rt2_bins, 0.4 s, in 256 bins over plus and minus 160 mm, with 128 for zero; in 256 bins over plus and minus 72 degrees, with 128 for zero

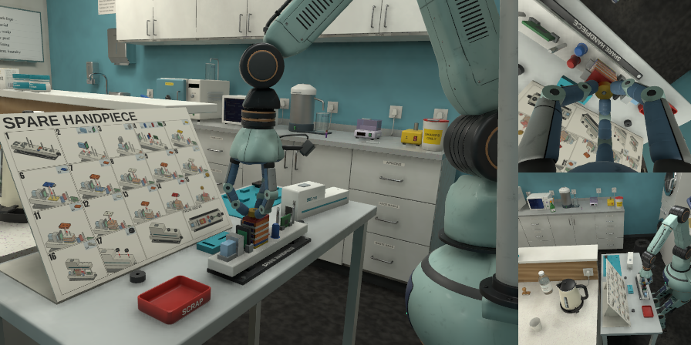R 317 208 101, 0 -1 -100, -13 99 -1, 19, tips 0 -18 145, 14 9 144, -15 9 144. Base. Camera -75 800 327, 53 -82 -22, -83 -55 4

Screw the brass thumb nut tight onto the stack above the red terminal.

0 128 128 128 128 128 46 248 128 130 126 125 127 126 131 126 125 128 128 128
